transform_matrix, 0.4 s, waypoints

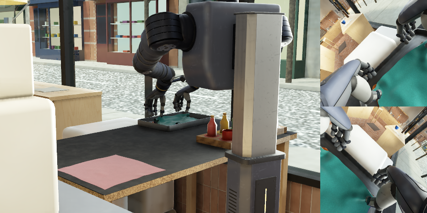R 737 -232 53, 2 1 -100, 89 46 3, 40, tips 15 19 125, 21 74 125, 4 75 125, -13 75 122, -28 77 109. L 686 -69 55, -2 -1 -100, -99 -12 2, 40, tips 15 -19 124, 21 -74 125, 4 -75 125, -13 -75 122, -27 -77 109. Base. Camera -1129 854 430, 88 -45 -17, -46 -89 0
right matrix: -0.457 0.889 0.022 0.737 0.890 0.456 0.012 -0.232 0.001 0.026 -1.000 0.053; gripper: 0.040; thumb: 0.015 0.019 0.125; index: 0.021 0.074 0.125; middle: 0.004 0.075 0.125; ring: -0.013 0.075 0.122; little: -0.028 0.077 0.109
left matrix: 0.117 -0.993 -0.024 0.686 -0.993 -0.117 -0.011 -0.069 0.008 0.025 -1.000 0.055; gripper: 0.040; thumb: 0.015 -0.019 0.124; index: 0.021 -0.074 0.125; middle: 0.004 -0.075 0.125; ring: -0.013 -0.075 0.122; little: -0.027 -0.077 0.109
base: 0.000 0.000 0.000

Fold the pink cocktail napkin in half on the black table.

right matrix: -0.457 0.889 0.022 0.738 0.889 0.457 0.012 -0.232 0.001 0.026 -1.000 0.087; gripper: 0.048; thumb: 0.015 0.015 0.125; index: 0.021 0.078 0.125; middle: 0.004 0.078 0.125; ring: -0.013 0.079 0.122; little: -0.028 0.081 0.109
left matrix: 0.116 -0.993 -0.025 0.686 -0.993 -0.116 -0.011 -0.069 0.008 0.026 -1.000 0.089; gripper: 0.048; thumb: 0.015 -0.015 0.124; index: 0.021 -0.078 0.125; middle: 0.004 -0.079 0.125; ring: -0.013 -0.079 0.122; little: -0.027 -0.081 0.109
